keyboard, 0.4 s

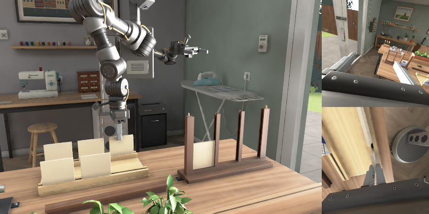R -174 353 1016, 0 100 1, -34 -1 94, 7. L 237 22 1644, 58 12 -81, -81 4 -58, 110. Base. Camera 461, 0 22 98, 100 0 0

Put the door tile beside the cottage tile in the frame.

R> d1 r19 x7
